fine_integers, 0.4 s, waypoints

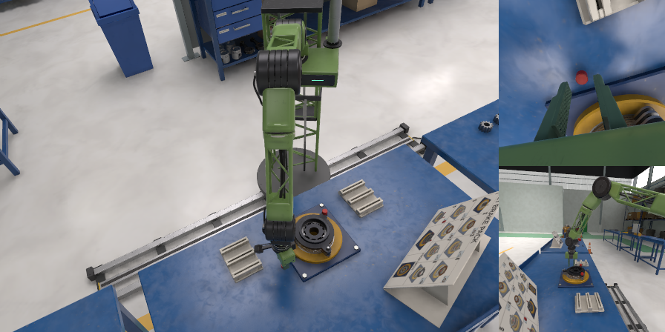R 958 69 33, -1 0 -100, -85 -53 0, 35. Base. Camera 1537 178 1212, -65 -20 -74, -18 98 -10
95773,6929,3268,-27465,15225,118,3479,0,0,0

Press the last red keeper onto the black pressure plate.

95735,6928,366,-27456,15221,-66,3478,7,-1,0
